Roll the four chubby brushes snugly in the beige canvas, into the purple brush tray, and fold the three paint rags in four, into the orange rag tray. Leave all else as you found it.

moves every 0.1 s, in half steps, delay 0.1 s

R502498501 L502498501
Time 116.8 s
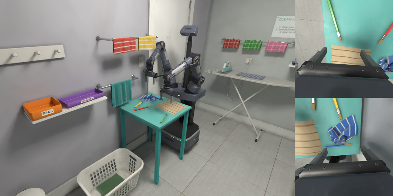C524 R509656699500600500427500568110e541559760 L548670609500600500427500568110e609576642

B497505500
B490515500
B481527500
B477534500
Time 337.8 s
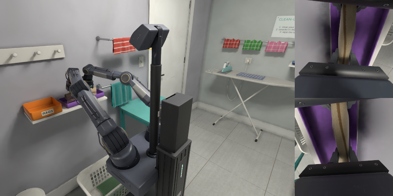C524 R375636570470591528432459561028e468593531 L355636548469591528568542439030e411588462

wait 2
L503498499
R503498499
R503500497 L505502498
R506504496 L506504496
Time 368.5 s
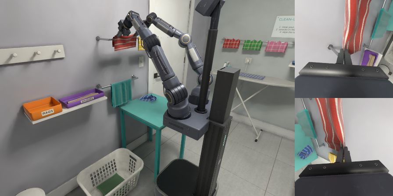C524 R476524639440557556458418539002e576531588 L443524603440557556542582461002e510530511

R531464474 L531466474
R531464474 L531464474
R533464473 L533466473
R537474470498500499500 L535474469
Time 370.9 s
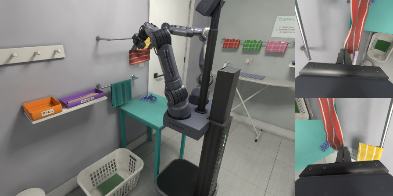C524 R505554623448571548449429548002e613520585 L472554587448571548552571452002e521521483

R508578521496500494500 L508580521496500494500
R507584525495500496500 L508584523496500494500
R505584524495500496500 L507584525495500496500
R507586525496500494500 L506584527495502496500
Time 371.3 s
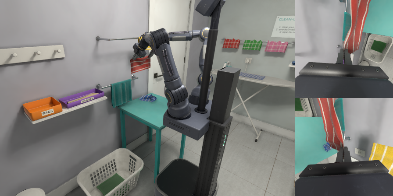C524 R506574628451574546446433551002e612521588 L474574593451574545555567449002e518522490

R506590527496500494500 L506588527496502494500
R504586526495500496500 L504586526496500494500
R504588526493500495500 L504588526495500496500
R504588526493500495500 L503588528495500496500
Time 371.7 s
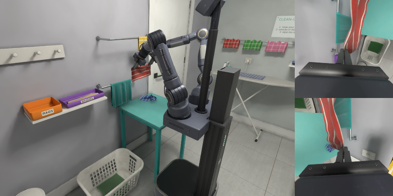C524 R507591634454577543444437553002e608522590 L474591599454577543557563447002e515524497

R503590528496500494500 L503590528496500494500e476524557
R503590528496500494500 L504590526496500494500e476528557
R502588525495500496500 L502588525496500494500
R503586523495500496500 L503586523495500496500
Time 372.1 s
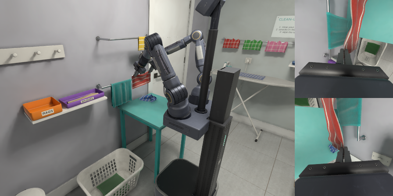C524 R507613641457581540441442556002e597526596 L475613606457581540559558445003e510530512

R504584521495498496500 L501584522495500496500
R502582520496498494500 L502582520496500494500
R503582519496500494500 L501582518496500494500
R502580516495500496500 L502580516495500496500
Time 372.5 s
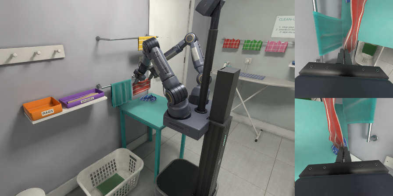C524 R507629645460584537438446557002e590531600 L475629610460584537561555443003e508536521

R501576513495500496500 L503576514495500496500
R501574513496500494500 L503574514495500496500
R502570512496500494500 L500572511496500494500
R503566508495500496500 L501566507496500494500
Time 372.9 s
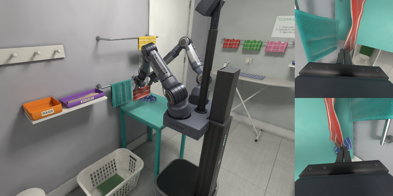C524 R507646648464587534436450559002e581538606 L475646614463586534563550441003e506544532

R502562505495500496500 L502562505496500494500
R501556503495500496500 L503556503495500496500
R502552501495500496500 L502552501495500496500
R503546499496500494500 L503546499495500496500
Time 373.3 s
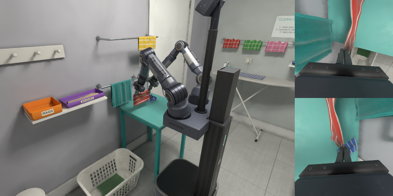C524 R508661650467589530435455561002e573547611 L475661615467589530565545439003e503554540

R502538496496500494500 L503538499496500494500
R501522498 L503522497
L502506496
hold
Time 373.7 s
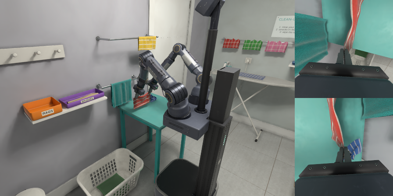C524 R508666650469591529433458562002e571551613 L475666615469591529566542438003e501558542

hold
hold
hold
hold
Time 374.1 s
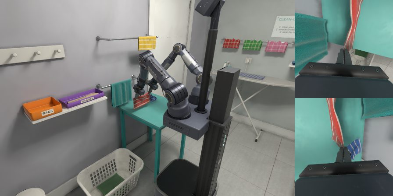C524 R508666650469591529433458562002e571551613 L475666615469591529566542438003e501558542

L499498497
hold
hold
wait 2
Le486510496
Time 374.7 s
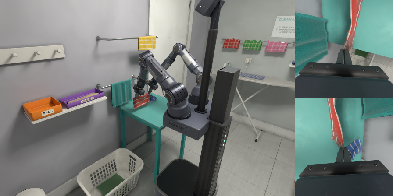C524 R508666650469591529433458562002e571551613 L475666615469591529566542438003e501558542

Le476514490
Le472516488
R499510497498500499500 L501510498498500499500
R500526500497500497500 L498526499497500497500
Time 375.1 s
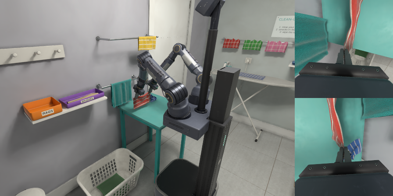C524 R508666650469591529433458562002e571551613 L475666615469591529566542438003e497560540

R501536503495500496500 L496538498495502496500
R501538503495500496500 L496540498496500494500
R506536496496500494500 L505534493496500494500
R517532486 L515530485
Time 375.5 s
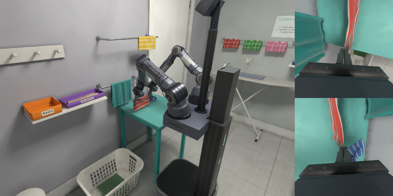C524 R508674651472593526432462563002e568558618 L474674615473593526568538437003e494567542

R522524479497500497500 L522526479497500497500
R525526476497500497500 L525526478497500497500
R525528478 L525528478496500498500e499512506
R525530478498500499500 L525530476498500499500e503508508
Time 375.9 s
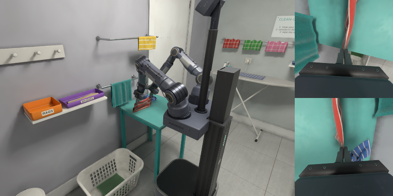C524 R512681647475594524431465564002e565559616 L478680611475594524569535436003e495568543

R525530476 L525530476
R528532475 L527530477
R528532475 L528532475
R525530476 L526530474
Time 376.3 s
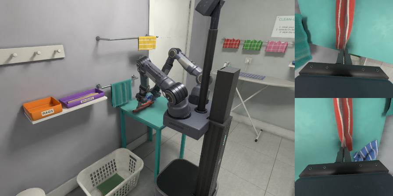C524 R517688642475594523431466564002e559561611 L484687606475594523569534436003e498569547

R525530476 L525530476
R527532477 L527532477
R528532475 L528532475
R525530476 L527530477
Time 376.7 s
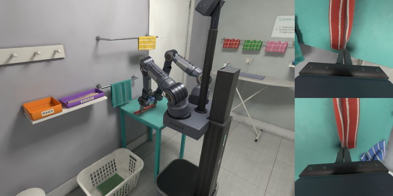C524 R522694638475594523431466564002e552564605 L488693602475594523569534436003e503570550

R525526478 L525526478
R523522482504500502500 L522522479501500503500
R521516483 L521516483503500503500
R518514484503500503500 L521516483503500503500
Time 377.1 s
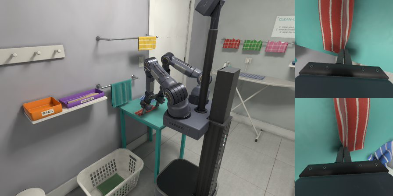C524 R528700633474593524431464563002e542571593 L494700597474594524568535436003e513571557

R514510488503500503500e477526466 L513512486
R507504494e487516479 L506506492502500501500
hold
R501498498
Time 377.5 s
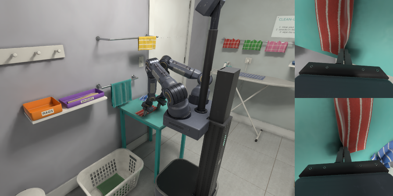C524 R530702631472593526432462563002e539574589 L496702595473593525568537436003e512573557

hold
R501498498500500500510 L503498499500500500510
R502496496 L503496499
R503494497500500500520 L502494496500500500520
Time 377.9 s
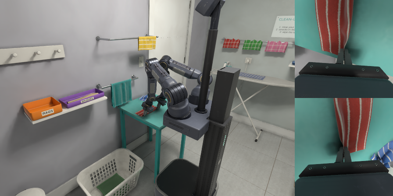C524 R530702631473593526432463563002e539574589 L496702595473593525568537436003e512572557

R503494497 L502494496
R502496496498500499531 L503494497500500500523
R502496496 L503494497
R503494497498500499516 L502494496499500497510
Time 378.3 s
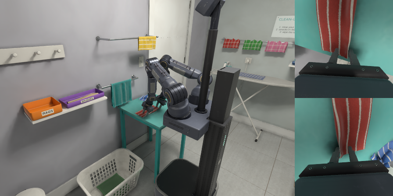C524 R530701631473593525432463563033e540573589 L497701595473593525568537436034e512572557

R503494497 L502496496
R503492497497502497500 L502492496496500498500
R503482497494500493500 L502482494493500495500e504484495
R503472497491500490500 L503470499493500491500e470478474
